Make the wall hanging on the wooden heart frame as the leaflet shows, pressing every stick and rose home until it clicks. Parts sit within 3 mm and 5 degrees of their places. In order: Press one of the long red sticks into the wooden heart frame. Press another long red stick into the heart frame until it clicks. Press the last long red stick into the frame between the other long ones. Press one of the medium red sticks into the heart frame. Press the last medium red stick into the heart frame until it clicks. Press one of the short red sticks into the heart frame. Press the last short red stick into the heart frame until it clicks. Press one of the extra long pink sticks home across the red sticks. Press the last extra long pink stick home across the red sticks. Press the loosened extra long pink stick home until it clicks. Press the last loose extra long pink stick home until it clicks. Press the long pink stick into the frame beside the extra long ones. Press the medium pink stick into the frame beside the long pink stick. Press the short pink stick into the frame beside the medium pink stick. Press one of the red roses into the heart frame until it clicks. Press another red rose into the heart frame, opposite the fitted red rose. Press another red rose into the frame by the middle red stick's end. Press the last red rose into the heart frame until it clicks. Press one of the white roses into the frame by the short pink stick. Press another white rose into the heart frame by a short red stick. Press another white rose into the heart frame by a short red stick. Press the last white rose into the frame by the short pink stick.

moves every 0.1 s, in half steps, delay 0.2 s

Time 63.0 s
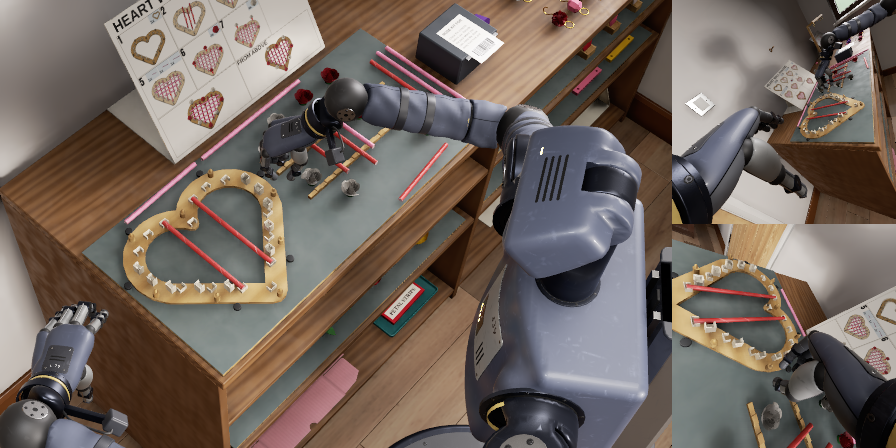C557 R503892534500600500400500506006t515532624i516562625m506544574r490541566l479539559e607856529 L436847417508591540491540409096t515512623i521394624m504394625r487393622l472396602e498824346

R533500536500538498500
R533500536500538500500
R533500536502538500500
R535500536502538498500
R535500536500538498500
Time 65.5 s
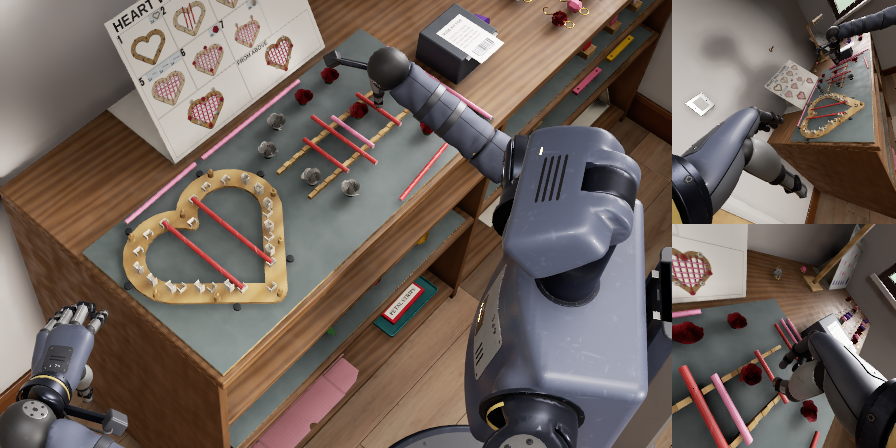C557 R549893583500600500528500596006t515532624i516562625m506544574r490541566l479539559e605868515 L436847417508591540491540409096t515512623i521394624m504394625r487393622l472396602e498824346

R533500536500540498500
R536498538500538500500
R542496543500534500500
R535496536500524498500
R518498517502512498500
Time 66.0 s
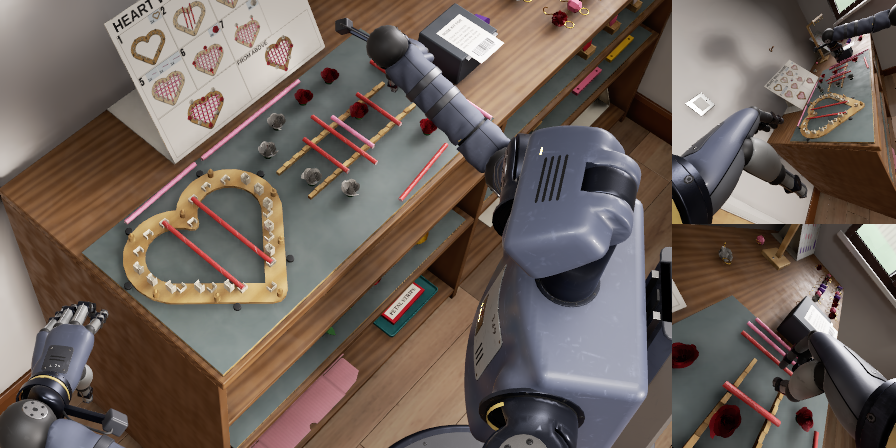C557 R559893593499600499560501580006t515532624i516562625m506544574r490541566l479539559e599866519 L436847417508591540491540409096t515512623i521394624m504394625r487393622l472396602e498824346

hold
R500500500500500500500
hold
hold
R504510503
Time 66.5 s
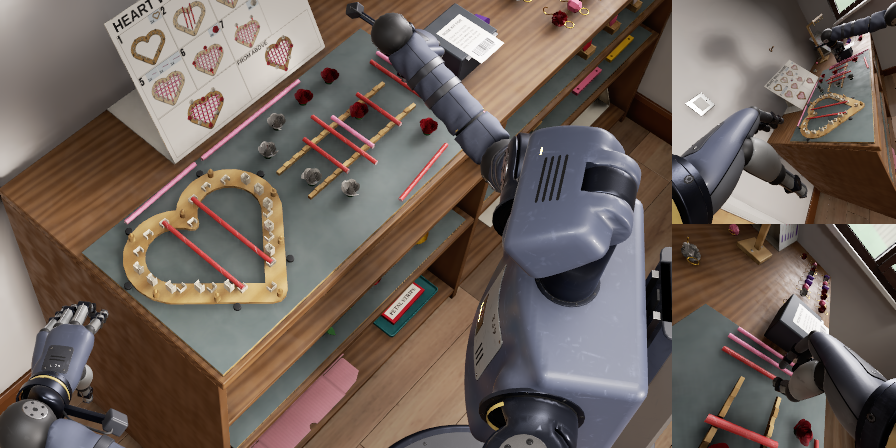C557 R562892597500600500566500575006t515532624i516562625m506544574r490541566l479539559e598865520 L436847417508591540491540409096t515512623i521394624m504394625r487393622l472396602e498824346

R505518505
R503516505
hold
R500502500
hold
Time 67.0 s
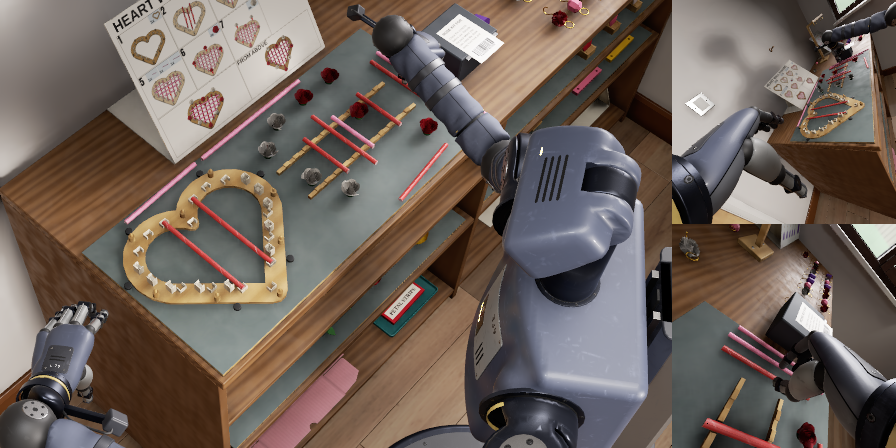C557 R563895598500600500566500575006t515532624i516562625m506544574r490541566l479539559e598866520 L436847417508591540491540409096t515512623i521394624m504394625r487393622l472396602e498824346

hold
hold
R502510500
R502522498
R502528498
R502528498
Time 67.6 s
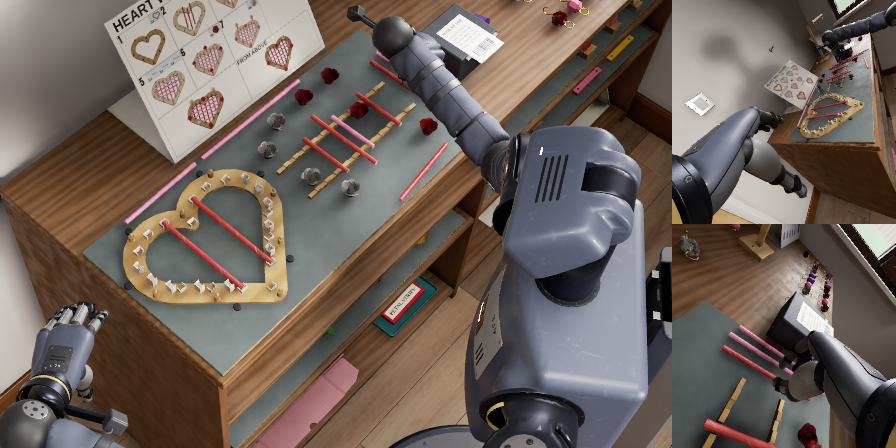C557 R563897598500600500566500575006t515532624i516562625m506544574r490541566l479539559e598866519 L436847417508591540491540409096t515512623i521394624m504394625r487393622l472396602e498824346

R500524500e505502497
R500520500
hold
R500506498
hold
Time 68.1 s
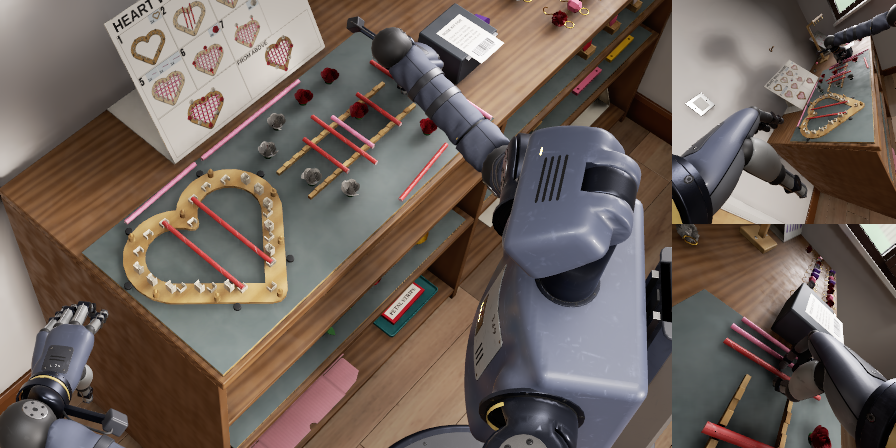C557 R563902598500600500566500575006t515532624i516562625m506544574r490541566l479539559e599867518 L436847417508591540491540409096t515512623i521394624m504394625r487393622l472396602e498824346

Rt501501500
Rt501506499i501495499m500500499r500500499l500500499
R500504500t501509498i501492498m500500497r499500497l500500497
Rt501507498i501494498l501500497
Rt500504499i500498500m500500497r500500497
Rt500499500i499503501m500500497r500500497l500501498
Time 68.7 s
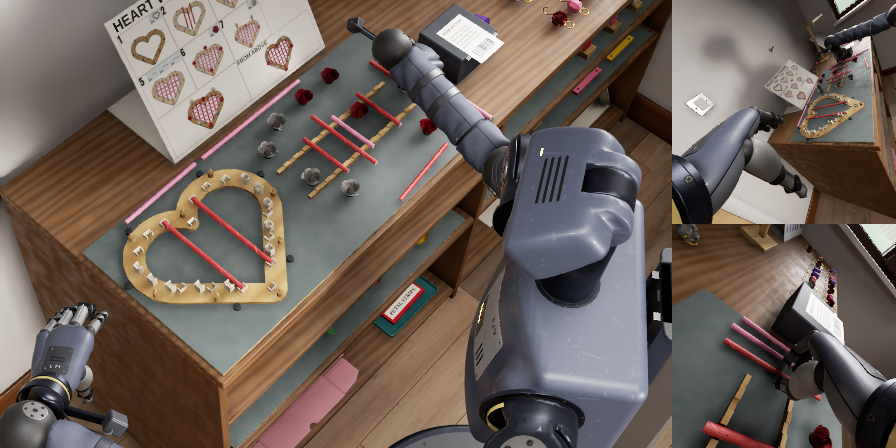C557 R563903598500600500566500575000t515537623i516557624m506544572r490541563l479539557e599867518 L436847417508591540491540409096t515512623i521394624m504394625r487393622l472396602e498824346

Rr500501498
Rm500500499r500501500l500501500
Ri500502501m500500501r500500501
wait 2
R500500500r500500501l500499501
R500498500t500498501i499503501m500500502r500500502
R500496500t500496501i499504501m500499503r500499503l500499503
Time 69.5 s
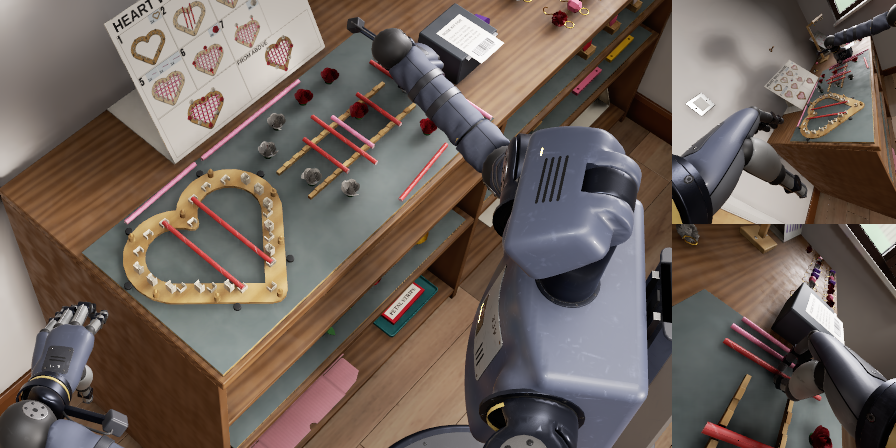C557 R563903598500600500566500575000t515536623i516558625m506544570r490541562l479540556e599867518 L436847417508591540491540409096t515512623i521394624m504394625r487393622l472396602e498824346

Rt500496501i499504500m500499503r500499503
Rm500500502r500500502
Rt500498500
R500502500
R500504500
hold
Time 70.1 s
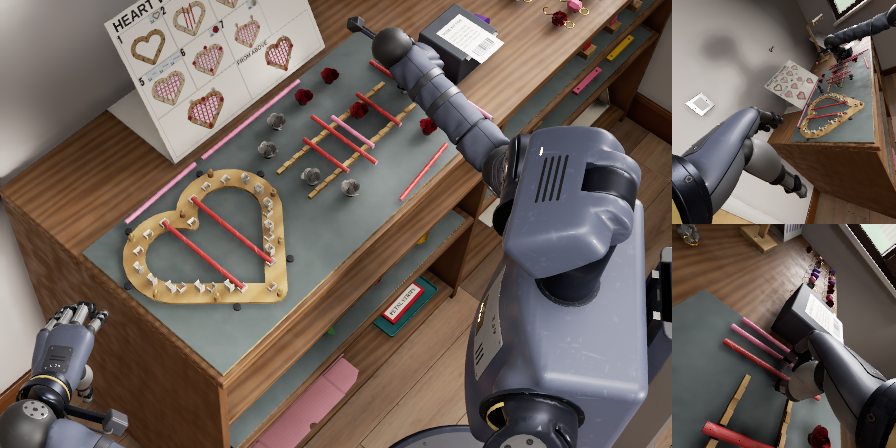C557 R563902598500600500566500575007t515531624i515562625m506544574r490540566l478539559e599867518 L436847417508591540491540409096t515512623i521394624m504394625r487393622l472396602e498824346

hold
R500502500t500505500i500497500
hold
R500504500i500496500
Rt500505500i500496500
Ri500496500
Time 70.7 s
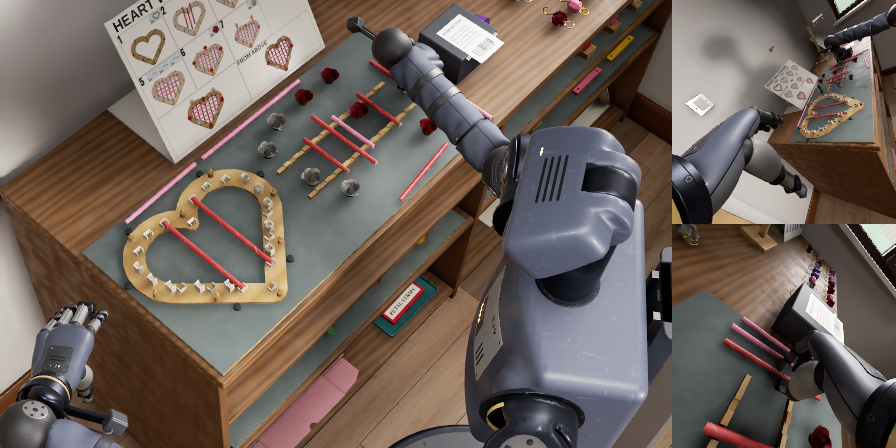C557 R563902598500600500566500575003t515534624i516560625m506544574r490540566l478539559e599867518 L436847417508591540491540409096t515512623i521394624m504394625r487393622l472396602e498824346

Rt500505500i500496500
Rt500506499i500495500
Rt500504499i500498499
Rm500500498r500500499l501500499
Rr500500498
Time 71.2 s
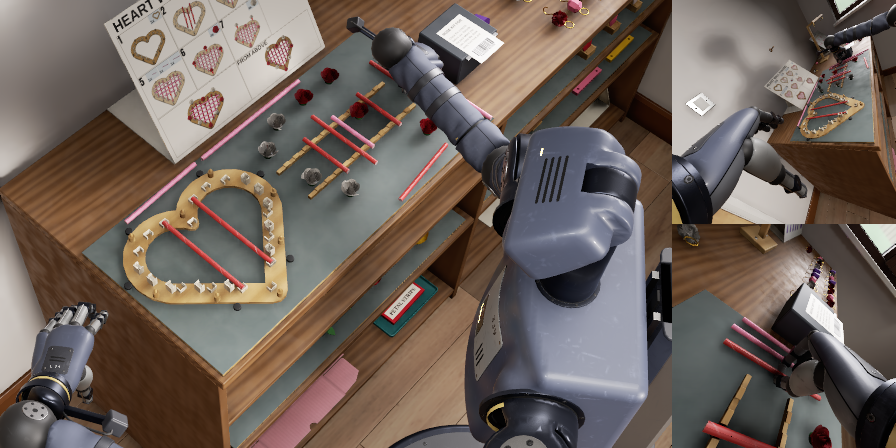C557 R563902598500600500566500575000t515537625i516556626m506544574r490540566l478539559e599867518 L436847417508591540491540409096t515512623i521394624m504394625r487393622l472396602e498824346

Rm500500498l500500498
hold
hold
hold
R502500500
R502496500
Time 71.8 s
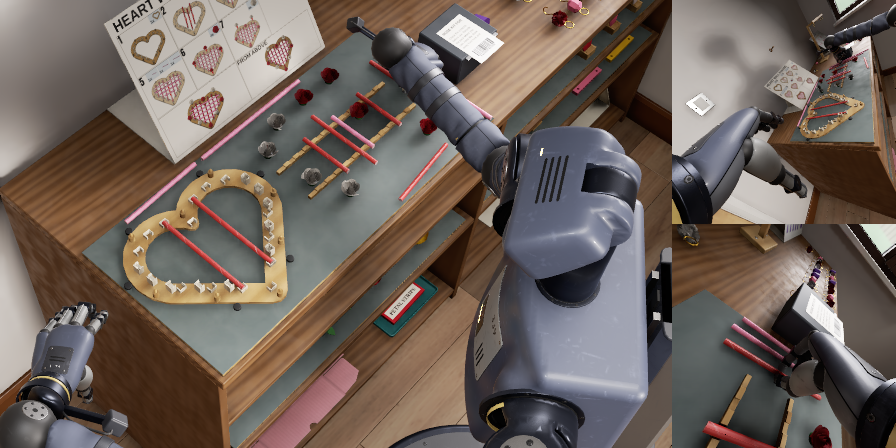C557 R563902598500600500566500575000t515537625i516557625m506544572r490540564l478539557e599867518 L436847417508591540491540409096t515512623i521394624m504394625r487393622l472396602e498824346

R500484500
R498470498
R493460491502496500500t501502499i501498499m500500499r500500499
R486460484500492500500
R482470475500482500500i500498500
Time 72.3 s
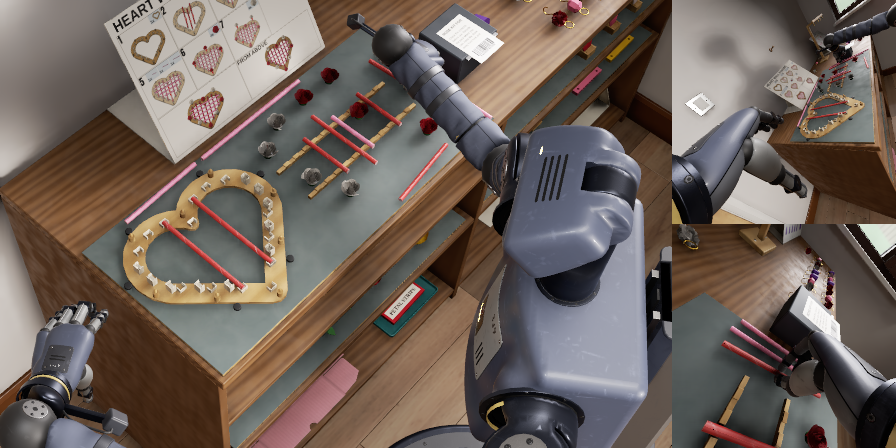C557 R563898597500600500566500575000t515538625i516557625m506544572r490540564l478539557e599867519 L436847417508591540491540409096t515512623i521394624m504394625r487393622l472396602e498824346

R474480470500472500500
R471490463500464500500
R470494461500462500500e530504489
R468498460500462500500
R468500460498462500500
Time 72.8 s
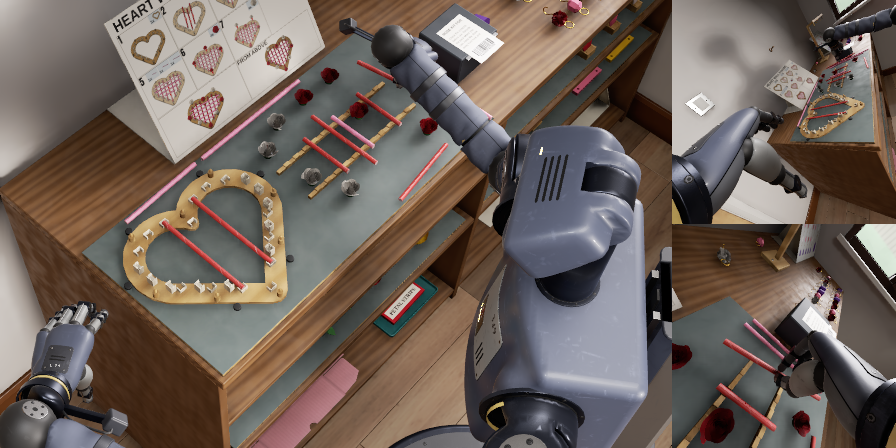C557 R557892590500600501547499588000t515538624i516556626m506544571r490540563l478539557e604868516 L436847417508591540491540409096t515512623i521394624m504394625r487393622l472396602e498824346

R468500460498462500500
R468500460500462502500
R468500460500462502500i500497499
R468500458500462500500
R468500458500462500500
